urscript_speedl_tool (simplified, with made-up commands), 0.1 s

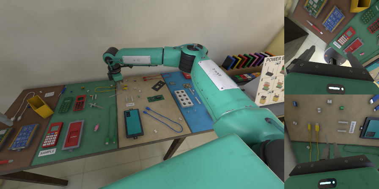R -148 471 508, 1 100 0, 43 0 -90, 13. L -515 347 150, 0 100 1, 74 -1 67, 110. Base. Camera 558, 0 73 69, 100 0 0

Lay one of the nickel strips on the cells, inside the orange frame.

right: speedl(in_tool([-0.080, -0.063, 0.129, 0.04, 0.01, -0.02]), a=5)
right: rq_move(225)
left: speedl(in_tool([0.003, -0.005, 0.002, 0.00, 0.00, 0.00]), a=5)
left: rq_move(0)
set_base([0.000, 0.000, 0.00])
